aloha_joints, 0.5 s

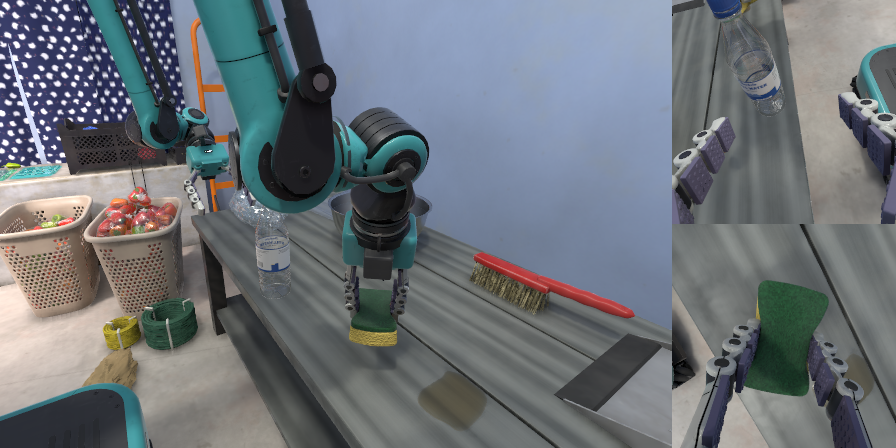R joints 10 70 163 18 80 -62, 606 -202 99, 21 27 -94, 77 -64 -1, 44. L joints 25 75 165 53 108 -104, 517 190 162, 3 -82 -57, -100 -4 0, 98. Torso joints 16. Camera 326 -536 398, 50 78 -36, 84 -54 0
[0.434, 1.301, 2.881, 0.921, 1.891, -1.811, 0.85, 0.176, 1.220, 2.846, 0.312, 1.402, -1.079, 0.38, 0.016]

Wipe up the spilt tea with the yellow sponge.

[0.433, 1.301, 2.881, 0.920, 1.890, -1.811, 0.85, 0.334, 1.172, 2.708, 0.259, 1.324, -0.820, 0.36, 0.016]
